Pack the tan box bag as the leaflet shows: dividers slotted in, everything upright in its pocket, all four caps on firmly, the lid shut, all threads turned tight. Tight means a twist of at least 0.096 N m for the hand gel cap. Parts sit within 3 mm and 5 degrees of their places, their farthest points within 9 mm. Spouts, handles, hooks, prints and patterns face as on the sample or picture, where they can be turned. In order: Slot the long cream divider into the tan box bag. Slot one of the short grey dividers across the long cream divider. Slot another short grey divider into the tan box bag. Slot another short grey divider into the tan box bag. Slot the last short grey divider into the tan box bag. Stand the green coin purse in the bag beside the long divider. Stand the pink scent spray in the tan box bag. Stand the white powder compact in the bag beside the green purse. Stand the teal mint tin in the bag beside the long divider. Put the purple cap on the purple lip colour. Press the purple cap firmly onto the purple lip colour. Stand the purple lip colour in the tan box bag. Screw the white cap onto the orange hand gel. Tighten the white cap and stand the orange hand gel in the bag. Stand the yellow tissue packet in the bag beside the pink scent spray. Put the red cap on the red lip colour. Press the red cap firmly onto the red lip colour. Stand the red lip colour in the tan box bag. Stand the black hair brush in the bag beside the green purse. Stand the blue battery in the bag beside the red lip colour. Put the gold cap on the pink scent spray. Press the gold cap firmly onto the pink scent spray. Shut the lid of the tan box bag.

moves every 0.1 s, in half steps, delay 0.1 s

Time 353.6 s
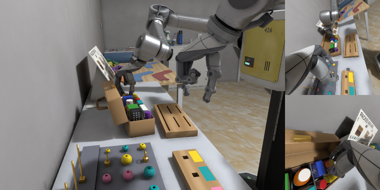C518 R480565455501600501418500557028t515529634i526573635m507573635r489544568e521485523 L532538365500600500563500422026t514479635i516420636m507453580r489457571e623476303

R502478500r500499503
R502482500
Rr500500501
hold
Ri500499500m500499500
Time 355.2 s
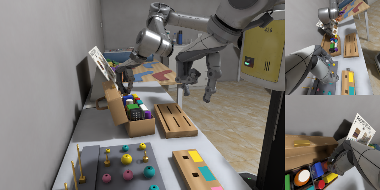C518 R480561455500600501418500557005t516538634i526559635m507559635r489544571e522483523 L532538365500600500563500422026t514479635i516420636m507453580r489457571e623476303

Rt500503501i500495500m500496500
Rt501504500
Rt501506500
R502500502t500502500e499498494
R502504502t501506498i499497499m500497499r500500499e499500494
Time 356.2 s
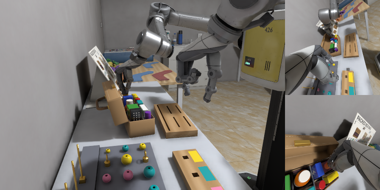C518 R480562454499600500418499557000t518546633i526554635m506551634r489544567e522483522 L533538365499600500563500422026t514479635i516420636m507453580r489457571e623476303

R503532505t501515494r500500497
Rt501515494r500501497
Rt501515494r500501497
R504524503t501515494r500501497
R504514503t501515494
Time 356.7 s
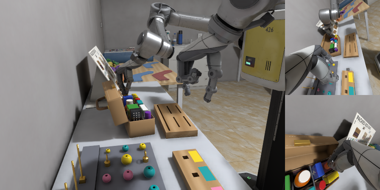C518 R480562455498600500418499557000t518546633i526554635m506551634r489545562e522484523 L533538365500600500563500422026t514479635i516420636m507453580r489457571e623476303

R504504503t501515494r500501498
R504494503t501515494
R504492503t501515494r500501499
Rt501514495
Rt501514495
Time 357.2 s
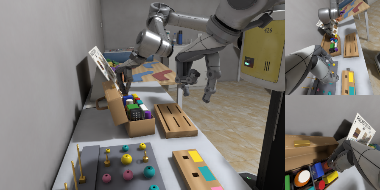C518 R480562455500600500418500557000t518546633i526554635m506551634r489546560e522483523 L532538365500600500563500422026t514479635i516420636m507453580r489457571e623476303

Rt501514495
Rt501514494
R502498502t501514494
R504494503t501513495m500496498
R504476501t499502498i500502500m501506500r500499502
R508456499500496500500t497481501i502520502m501519502r500499506e508472503
R526444489500486500500t495467501i503534501m500531502r500499508e511460506
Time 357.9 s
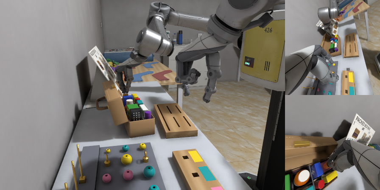C518 R481558454500600500418500557000t518546633i526557636m506555634r489546561e523480523 L532538365500600500563500422026t514479635i516420636m507453580r489457571e624476303

R543440477500476498500t495468501i500525500m500531501r500500507
R551446463500470498500i498516498r500499505
R551454452500468498500r500498503
R543462441498466498500t500498500
R530466434498464498500m500501500
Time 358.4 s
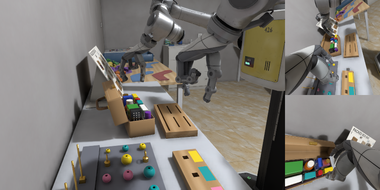C518 R492545445500600501407500536061t512512634i526589635m507589635r489543571e525471522 L533538365500600500563500422026t514479635i516420636m507453580r489457571e623476303

R511472427498464498500e499492463
R494476424498464498500e498494457
R477484425498466498500
R464490430498468500500
R453498437498470500500
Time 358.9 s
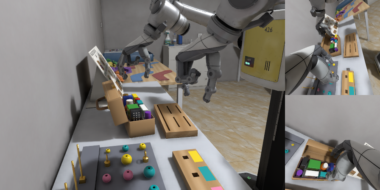C518 R491539425503600501400503504062t512512634i526589635m507590635r489543571e524471511 L533538365500600500563500422026t514479635i516420636m507453580r489457571e623476303

R446506441498472500500
R441514447498474500500
R443520455496474501500
R455526469496478501500e492534476
R471530482498486502500
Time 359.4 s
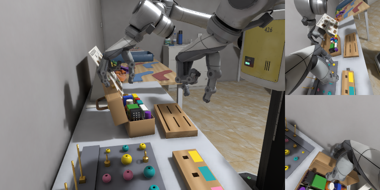C518 R477542411504600501402504479062t512512634i526589635m507590635r489543571e522479502 L532538365500600500563500422026t514479635i516420636m507453580r489457571e623476303

R487520496498494502500
hold
hold
R502498502500500500500
hold
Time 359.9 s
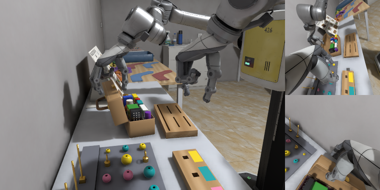C518 R474546409503600501403503475062t512512634i526589635m507590635r489543571e522481502 L533538365500600500563500422026t514479635i516420636m507453580r489457571e624476303

hold
R506518503
R511538506
R517542507498498502500
R521530508497498504500
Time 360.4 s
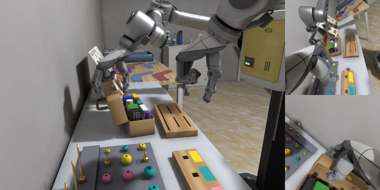C518 R475551409503600501403503474062t512512634i526589635m507590635r489543571e521484503 L533538365500600500563500422026t514479635i516420636m507453580r489457571e623476303

R525510509496500509500
R531496510495500515500
R537490511494500523500e500494520
R542490514493500529500m500499500
R544492514493500529500
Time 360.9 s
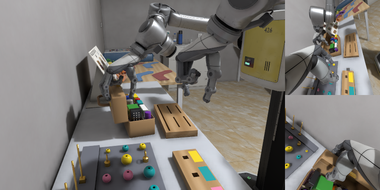C518 R482552411488599497404488474062t512512634i526590635m507590635r489543571e520484508 L533538365500600500563500422026t514479635i516420636m507453580r489457571e623476303

R542496514493500527500
R534498512494500523500i499499500m500499500
R527500509495500517500
R519500506496500511500
R517502505498500510500
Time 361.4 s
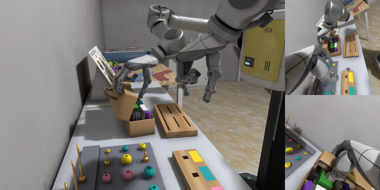C518 R490551413468594491409466475062t512512634i525590635m507590635r489543571e520488510 L532538365500600500563500422026t514479635i516420636m507453580r489457571e623476303

R517502507498500510500i501500500
R517502507498500510500e499506494
R515502505496500509500e499506494
R515502505496500509500
hold
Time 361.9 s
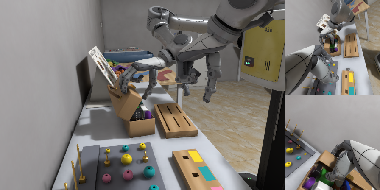C518 R493552414460591488412458476062t512512634i526590635m507590635r489543571e519490509 L533538365500600500563500422026t514479635i516420636m507453580r489457571e623476303

hold
hold
R506480503
R508462503t500502500i500498500m500498500
R507450505t501505500i500494500m500495500e508464503
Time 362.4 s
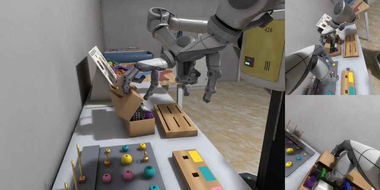C518 R494550414458590488413457476062t512512634i526590635m507589635r489543571e520488510 L532538365500600500563500422026t514479635i516420636m507453580r489457571e623476303

R501446506502500498500t501508500i500491500m500492500
R486438510504500489500t502510500i500490500m500490500
R464434518507500475500t502511500i500490500m500489500
R438442529510500465500i500495500m500495500
R418458540511500459500t500503500i500496500m500496500e515460531
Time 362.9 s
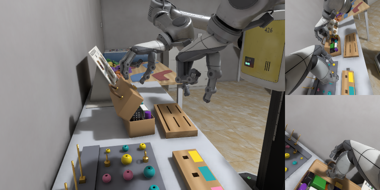C518 R491537416466594491410465475039t514523634i526577635m507578635r489543571e522478515 L533538365500600500563500422026t514479635i516420636m507453580r489457571e623476303

R409484542510500457500t500499500i500499500m500499500e509476518
R411504541509500459500t500504499i499497500m500496499r500501499
R427528533508500465500t500501500i500499500m500499500r500501500
R447542525507500471500t500503500i500499500m500498500
R469544517506502481500t500500501i500501500m500501500r500500501
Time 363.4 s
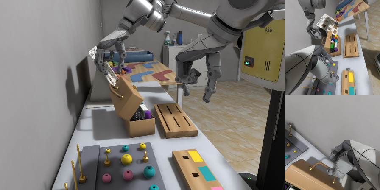C518 R470536426505600501404505473029t515528634i526573635m507573635r489544571e523475517 L532538365500600500563500422026t514479635i516420636m507453580r489457571e623476303

R486536510504502491500m500501500
R497522506503500496500t500499500
hold
hold
hold
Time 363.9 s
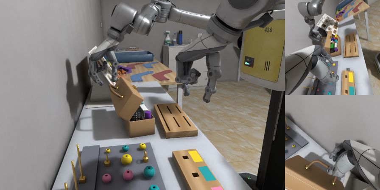C518 R466543428513599503404514474030t515528634i525574635m507574635r489544571e522478515 L533538365500600500563500422026t514479635i516420636m507453580r489457571e624476303

hold
R510514502500500502500
R516528503499500504500
R513534504
R507530505e496516499
